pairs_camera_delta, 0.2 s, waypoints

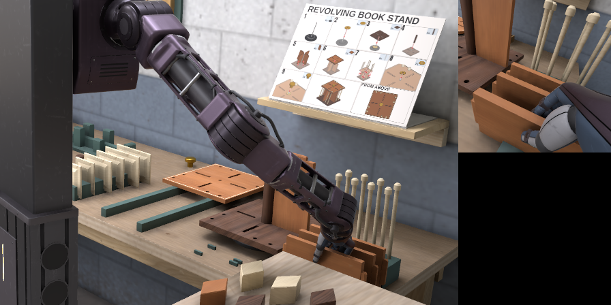R 197 226 1490, -38 78 50, 63 -17 75, 6, tips 12 28 104, 17 47 105, 4 47 105, -10 48 103, -24 47 93. Base. Camera 696, 6 -96 -27

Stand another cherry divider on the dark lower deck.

position x=+0 y=+1 z=-1 rotation rx=-0.1 ry=+0.2 rz=+0.2 grip=-6 thumb thumb_x=+4 thumb_y=+30 thumb_z=-14 index index_x=+0 index_y=-16 index_z=-7 middle middle_x=+0 middle_y=-8 middle_z=-3 ring ring_x=+0 ring_y=-4 ring_z=-2 little little_x=+1 little_y=-4 little_z=-1 | base forward=+0 left=+0 turn_left=+0.0
